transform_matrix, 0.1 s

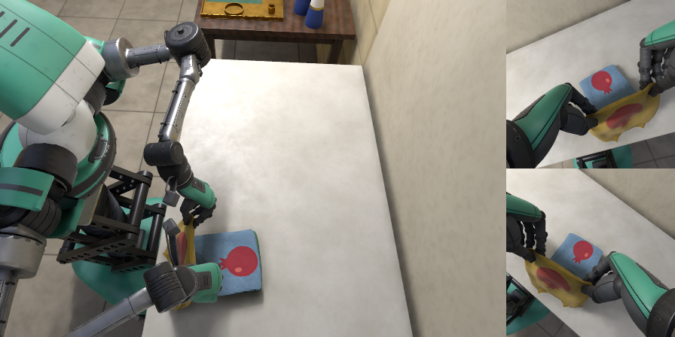R 402 -295 183, -41 19 -89, 90 23 -36, 2, tips 18 34 125, 23 50 126, 5 52 124, -12 44 120, -27 49 110. L 381 -164 177, -30 -31 -90, -93 -12 35, 2, tips 12 -33 125, 22 -49 125, 6 -53 126, -13 -48 123, -27 -48 110. Camera 528 -500 974, -1 53 -85, 100 4 2
right matrix: -0.140 0.903 -0.406 0.402 0.954 0.233 0.189 -0.295 0.265 -0.361 -0.894 0.183; gripper: 0.002; thumb: 0.018 0.034 0.125; index: 0.023 0.050 0.126; middle: 0.005 0.052 0.124; ring: -0.012 0.044 0.120; little: -0.027 0.049 0.110
left matrix: 0.219 -0.930 -0.296 0.381 -0.944 -0.125 -0.306 -0.164 0.247 0.346 -0.905 0.177; gripper: 0.002; thumb: 0.012 -0.033 0.125; index: 0.022 -0.049 0.125; middle: 0.006 -0.053 0.126; ring: -0.013 -0.048 0.123; little: -0.027 -0.048 0.110

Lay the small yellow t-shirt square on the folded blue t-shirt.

right matrix: -0.134 0.894 -0.428 0.418 0.954 0.233 0.189 -0.292 0.268 -0.383 -0.884 0.172; gripper: 0.000; thumb: 0.019 0.069 0.109; index: 0.018 0.031 0.117; middle: 0.005 0.045 0.121
left matrix: 0.226 -0.919 -0.324 0.396 -0.942 -0.122 -0.312 -0.161 0.247 0.376 -0.893 0.167; gripper: 0.000; thumb: 0.019 -0.070 0.109; index: 0.018 -0.031 0.117; middle: 0.005 -0.042 0.121; ring: -0.013 -0.047 0.122
